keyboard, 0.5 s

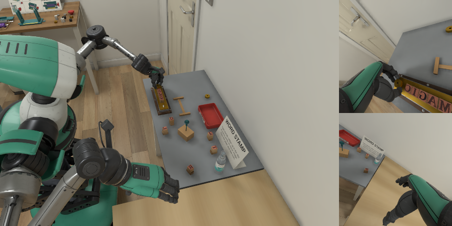R -54 539 242, 0 100 0, 100 0 10, 96, tips 15 -12 123, 21 106 124, 4 106 125, -13 107 122, -28 104 102. L -75 719 905, 1 100 0, -47 0 -88, 22, tips 16 -29 124, 24 -66 125, 5 -64 124, -9 -40 61, -21 -39 55. Camera 765, -1 72 69, 100 1 0

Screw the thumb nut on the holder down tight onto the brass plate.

L> d2 e15 x18 thumb 0 -20 -7 index -1 10 -3 middle 1 9 -3 ring 0 0 2 little 0 0 1
